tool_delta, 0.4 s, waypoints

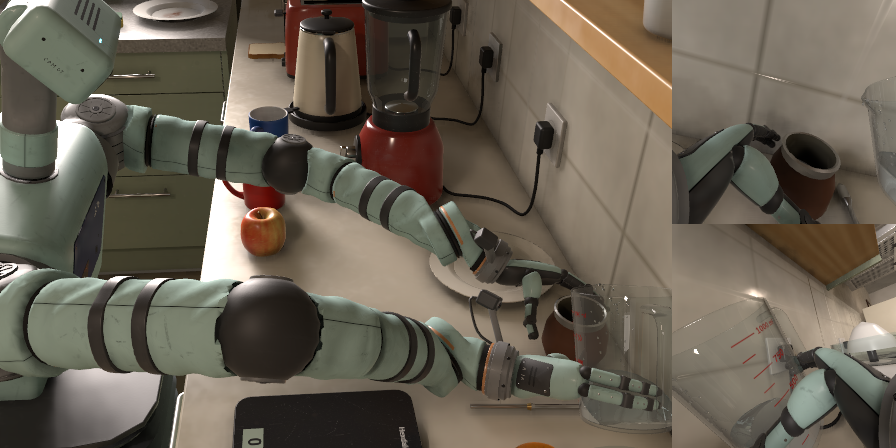R 314 574 600, 94 31 14, 29 -49 -82, 81, tips 12 -20 99, 17 90 103, 3 89 105. L 313 628 770, 37 50 -78, -90 0 -43, 81, tips 12 19 99, 18 -97 99, 3 -97 101. Camera 684, 0 52 85, 100 0 0

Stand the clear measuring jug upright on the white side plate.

R544483480513505502500t499512503i498483504m501489501 L525503428500500500499t500500500i499499499m500500500
